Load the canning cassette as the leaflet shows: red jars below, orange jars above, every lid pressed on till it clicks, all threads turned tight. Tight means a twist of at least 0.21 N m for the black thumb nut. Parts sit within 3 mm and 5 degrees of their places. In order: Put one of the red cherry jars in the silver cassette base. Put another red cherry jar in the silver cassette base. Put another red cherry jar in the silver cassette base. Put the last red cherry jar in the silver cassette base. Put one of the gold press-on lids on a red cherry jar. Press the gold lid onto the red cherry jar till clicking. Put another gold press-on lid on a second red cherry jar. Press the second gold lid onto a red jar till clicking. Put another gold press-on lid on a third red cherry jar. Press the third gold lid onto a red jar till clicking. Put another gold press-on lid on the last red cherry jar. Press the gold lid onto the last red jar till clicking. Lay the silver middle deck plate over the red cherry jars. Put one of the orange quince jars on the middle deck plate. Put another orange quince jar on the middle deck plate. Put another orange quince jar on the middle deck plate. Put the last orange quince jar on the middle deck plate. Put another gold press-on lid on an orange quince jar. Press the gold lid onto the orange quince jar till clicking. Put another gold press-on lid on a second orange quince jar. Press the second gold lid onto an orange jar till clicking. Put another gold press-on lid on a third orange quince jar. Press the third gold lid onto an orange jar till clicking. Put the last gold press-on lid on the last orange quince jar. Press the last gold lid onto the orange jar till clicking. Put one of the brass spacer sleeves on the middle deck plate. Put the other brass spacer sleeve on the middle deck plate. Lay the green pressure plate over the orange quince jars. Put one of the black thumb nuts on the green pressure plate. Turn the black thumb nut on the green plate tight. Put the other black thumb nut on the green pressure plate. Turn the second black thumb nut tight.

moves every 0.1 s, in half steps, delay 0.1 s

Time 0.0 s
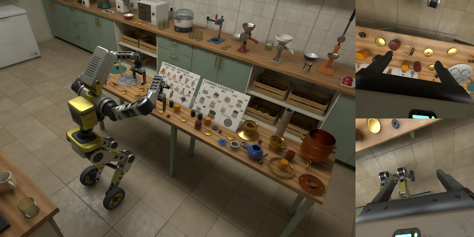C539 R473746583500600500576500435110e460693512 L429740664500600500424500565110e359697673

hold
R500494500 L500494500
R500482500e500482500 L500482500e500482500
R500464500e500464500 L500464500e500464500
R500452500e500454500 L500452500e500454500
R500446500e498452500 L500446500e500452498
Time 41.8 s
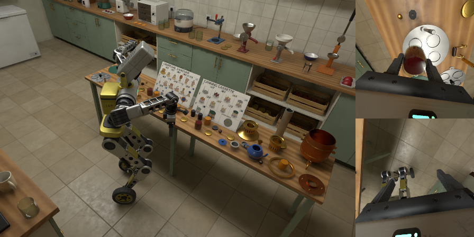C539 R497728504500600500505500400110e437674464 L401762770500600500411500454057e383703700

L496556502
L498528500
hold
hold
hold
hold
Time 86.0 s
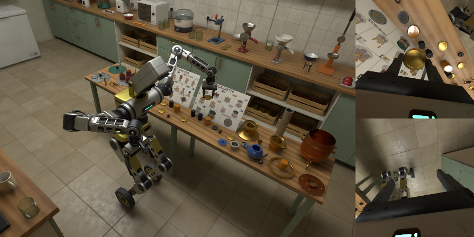C539 R457728443500600500439500421110e385674451 L566741622500600499400500501057e501669650

L491448598502488500500e457524530
L493452602502488500500e463528527
L492458604502486500500e470522519
L490464604502486500500
L490470606502486500500
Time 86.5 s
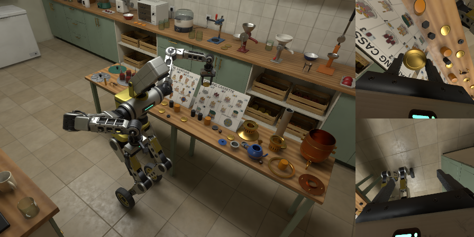C539 R457728443500600500439500421110e385675451 L564729649500600499401500489057e492675656

L490476608502486500500
L490484610502486500500
L490490610502486500500
L490498610502488500500
L490504608502488500500
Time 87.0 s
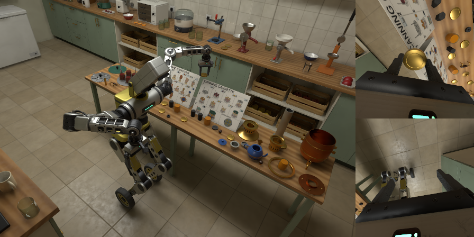C539 R457728443500600500439500421110e385675451 L561725678500600499403500477057e492678658

L490506608502486500500e532514503
L490508610502486500500e544518502
L490520606502486500500
L493536598502488500500
L495562578502490500500
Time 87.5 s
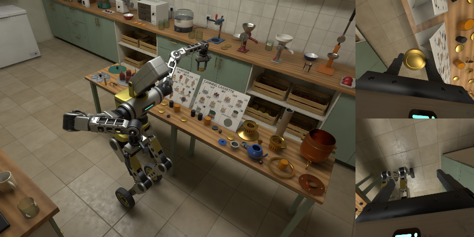C539 R457728443500600500439500421110e385674451 L558729705500600499406500465057e504686659

L495580556
L497576530502498500500
L501556512
L502530502
hold
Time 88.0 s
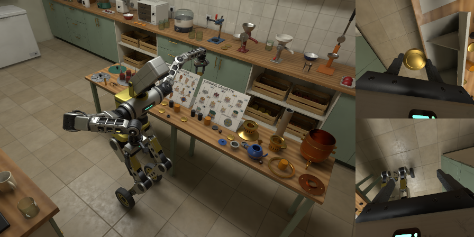C539 R457728443500600500439500421110e385674451 L558745713500600500407500463057e507695662

hold
hold
hold
B499500500
B493500500
B481500500
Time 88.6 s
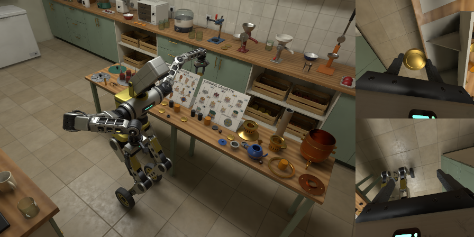C539 R456728443500600500439500421110e385674452 L557745713500600500407500463057e506695662

B468500501
B456500501
B446500501
B440500501
B436500502
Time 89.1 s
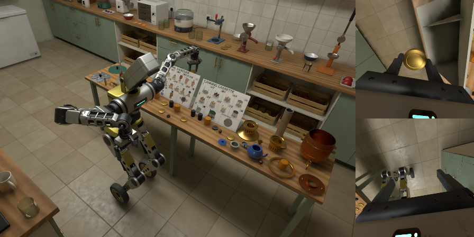C539 R437728458500600500439500420110e366674466 L538745729500600500407500462057e487695677

B436500502
B439500501
B444500501
B452500501
B463500501
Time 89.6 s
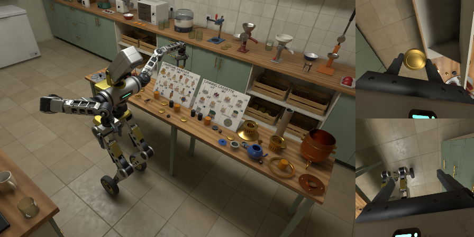C539 R413728477500600500440500420110e341674485 L512745748501600500408500462057e461695697

B476500500
B489500500
B498500505
B501500515
B501500527
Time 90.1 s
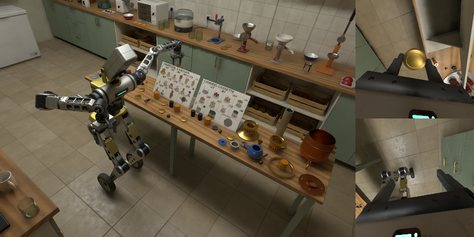C539 R410728481500600500441500419110e338674488 L504745754500600500408500460057e454695702

L496500502500498500500 B500500539
R502500500 L496500502 B499500550
L498500502 B499500560
B500500567
L500500502 B500500573
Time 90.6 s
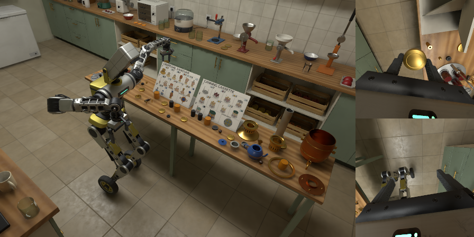C539 R432728487500600500458500409110e360674480 L471746773500600500418500442057e433695712

R502500500 B500500576
L498500500 B500500578
B500500578
B500500575
B500500570
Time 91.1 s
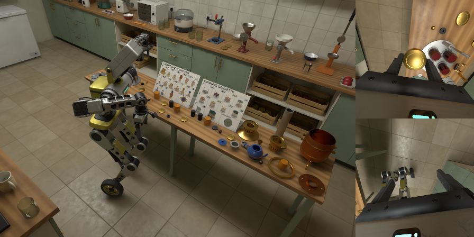C539 R461728504500600500485500401110e395674477 L417746789500600500438500422057e398695719

B500500563
R498500500 B500500555
L502500500 B500500546
B500500535
L502500500 B500500522
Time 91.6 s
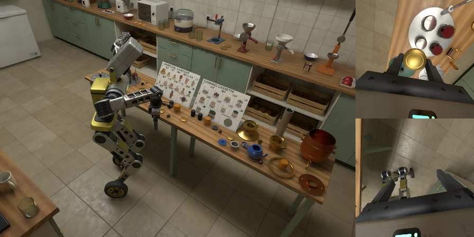C539 R477728519500600500505500400110e417674480 L380746791500600500454500411057e374695719

R500500498 L502500500 B500500509
R498500498 L504500500
hold
hold
hold
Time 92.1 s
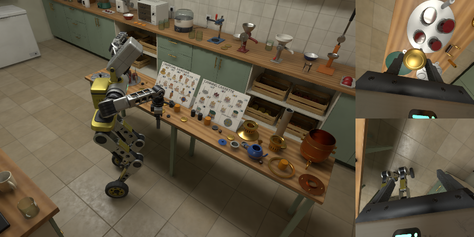C539 R478728520500600500506500400110e419674480 L377746790500600500455500411057e372695718

L504504500
L506516501500502500500
L506550503
L504584502
L504600502
L502594500
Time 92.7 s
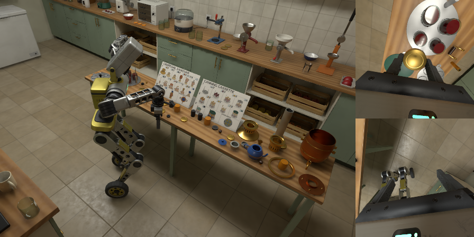C539 R478728520500600500506500400110e419674480 L378759791500600500455500411057e371701719

L502574500
L500554500
L500528500
hold
hold
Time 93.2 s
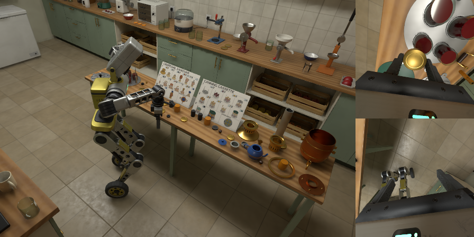C539 R478728520500600500506500400110e419674480 L379773791500600500455500411057e371705720

hold
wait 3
L507506485
L515512469
L517514465
L517514469
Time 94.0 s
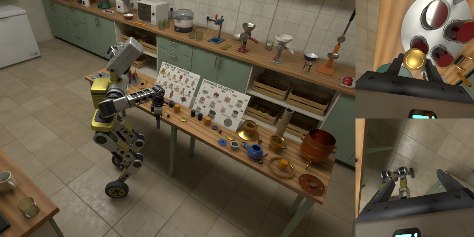C539 R478728520500600500506500400110e419674480 L381775786500600500455500411057e366702718

L512518481498500500500
L505520492
L502522498
L500520500500500500510
L500512500500500500509
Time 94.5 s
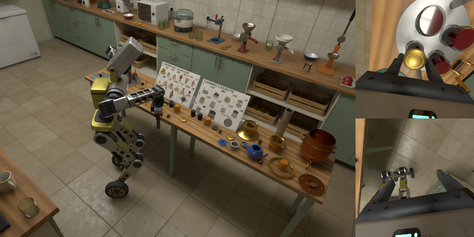C539 R478728520500600500506500400110e419674480 L383781783500600499455499411057e366703717

hold
hold
hold
hold
hold
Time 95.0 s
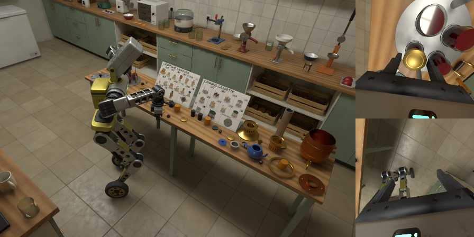C539 R478728520500600500506500400110e419674480 L383781783500600500455500411066e366703717

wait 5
L502500500
hold
hold
hold
L500484500
L500470500
L500476500
L500492500
